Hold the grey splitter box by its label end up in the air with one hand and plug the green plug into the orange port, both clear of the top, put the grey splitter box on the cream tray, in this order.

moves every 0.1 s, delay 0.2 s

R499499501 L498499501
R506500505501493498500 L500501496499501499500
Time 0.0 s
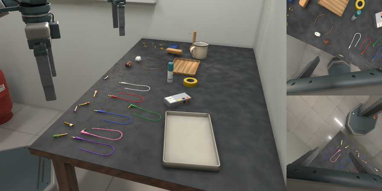C531 R441577395500600500471500596128e376509339 L474579536500600500529500404128e404524583

R519501511502482495500 L502503489499503498496
R531502517502472493500 L504506479498505496500
R539503521502465491493 L506509470498508495491
R542504523501463490500 L508511464497509494500
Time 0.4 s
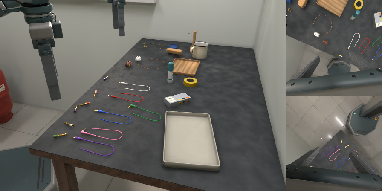C531 R445578397503600502458500591128e379509339 L474580533501600499527499404124e405525582

R543503524501462488495 L508512461497510493490
R543503525500461487500 L509512459496510493500
R543503525500461487496 L508512459496511492491
R543503525498461486500 L509512458497511492500
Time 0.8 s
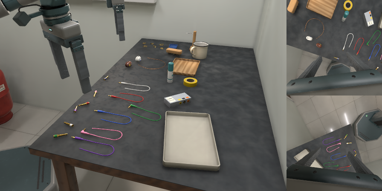C531 R458579404512599506426505567116e387510343 L477583522508600496517495402106e407527579

R544503525498461486495 L509512459497511492491
R544503525496462485500 L509512458497510492500
R544503525496462485495 L509513458497510492490
R544503525495462485500 L509513459497510492500
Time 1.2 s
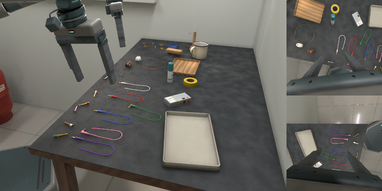C531 R472581411522597510407517532107e394510347 L481587509515599492505491401088e409530573

R543503525494462484495 L509513459498511491491
R543503524493463484500 L509513459498511491500
R543503524492463483495 L508513458498511491491
R544503524491464483500 L508514459498510491500
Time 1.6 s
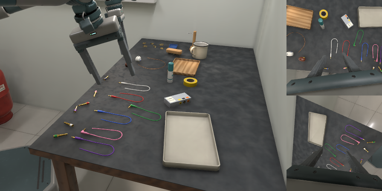C531 R485582419531594515406532493097e402510351 L484592496522597488494489401069e412534568

R543504525490464482496 L509514459498510491491
R543504524489465482500 L509514460499510491500
R543504525488465481495 L509515460499510491490
R543505524487466481500 L508516460499510491500
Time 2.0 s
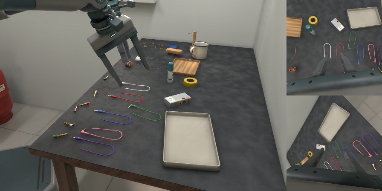C531 R499584426540589520422545455088e409511356 L487596484529594483482488402051e414537561

R543505524486466480495 L508516460499510491491
R542506524485467480500 L508517461499510490500
R542506524485467480496 L508518461499509490493
R542507524484468480500 L508520463500509490500
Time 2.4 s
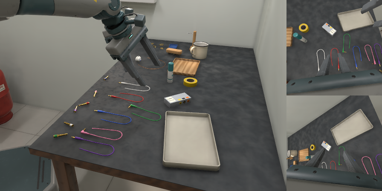C531 R512586433549584523453548426078e416512362 L490602471535591479471490405032e415541554

R542509524483468479500 L508521463500509490500
R542510523482469479500 L507523466500509490500
R541512523481470478500 L506526469500509491500
R538516521481471478500 L505527477500509491500
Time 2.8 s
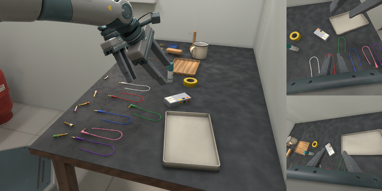C531 R525589440557577527491539408074e423515368 L493608460542587476461493408025e417546547

R534522520480471478500 L503528485500508492500
R526527515480473478500e520522515 L502525492500506492500
R516531510481475479500e515523508 L500523496501505494500
R507527505485481483500e510522501 L499516498501504495500
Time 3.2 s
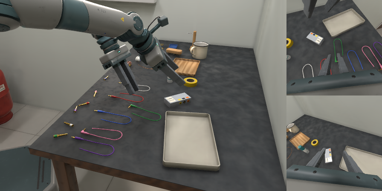C531 R537596446564570531526518405074e430519375 L495617454547584472453498412025e417552544

R501518503490488489500e506516500
L498503500
hold
hold
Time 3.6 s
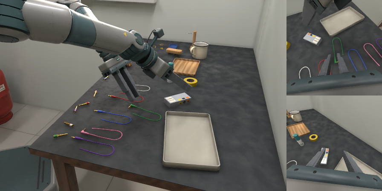C531 R539603447569564533543500410074e432525375 L495621453550582471450500414025e417555545

hold
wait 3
R497498500 L498498502
hold
hold
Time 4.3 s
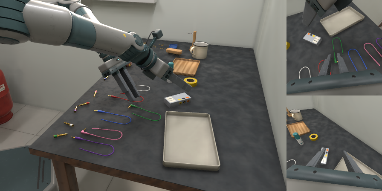C531 R539603447569564533543500410074e432525375 L495622453550582471450500414025e417555545

R498498501
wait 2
L499510499499500500495
L500520498499500500492
L500526498
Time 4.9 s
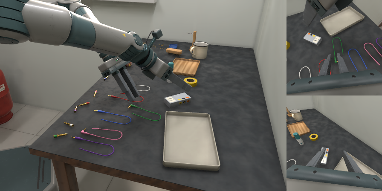C531 R538603447569564533543500410074e431525375 L495622454550582471450500414019e417555545

L500523499
L499515500
hold
hold
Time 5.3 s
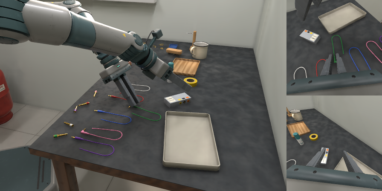C531 R538603447569564533543500410074e431525375 L495629453549582471449500414017e417560544

hold
hold
L498500501500500500484
hold
hold
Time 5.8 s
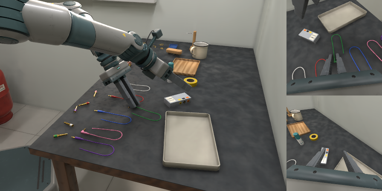C531 R538603447569564533543500410074e431525375 L495630453550582471450500414012e417560544

hold
L499492500
L499478500
L499460500500503498500
L499443500499509495500
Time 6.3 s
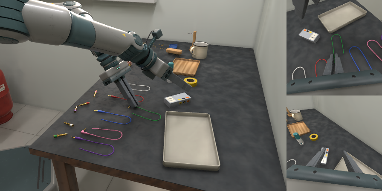C531 R538603447569564533543500410074e431525375 L495629453550582471449500414006e417559544

L497434499498515491500
L496430500497519489500
L493429501497520487500
L488430503497520486500
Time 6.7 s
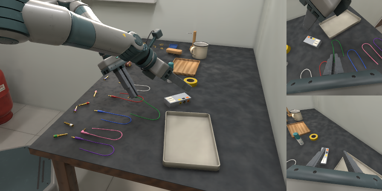C531 R538603447569564533543500410074e431525375 L495613453551579465442502419006e417550550

L482430505498520485500
L476432508498520485500
L469436511498520484500
L463441514497519484500
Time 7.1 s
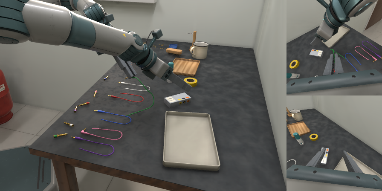C531 R538603447569564533543500410074e431525375 L492593453553570453427510432006e414541562

R494501507 L457447517497518483500
R487504518 L452452520498518482500
R480512529e508505510 L448459522498517482500
R476520536e511509513 L446466523498516482500
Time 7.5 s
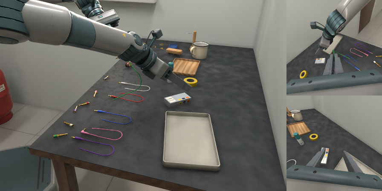C531 R538603448569564533543500410074e432525375 L481575457554559440418522447006e409536578

R478527533e513511516 L449472521498514484500
R484532523e513516513 L455478519498512486500
R491527513 L466484513499509490500
R495518505 L479490508
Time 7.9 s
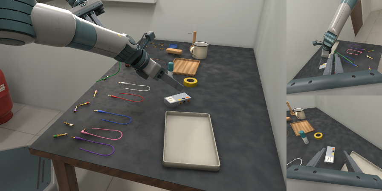C531 R532609457569564533543499410074e435528378 L466564464554548431416537460006e403535593

R498508502
hold
hold
hold
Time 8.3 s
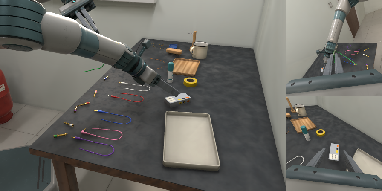C531 R530615459569564533543500410074e436531379 L459561466553544427416543465006e400535597

hold
hold
hold
hold
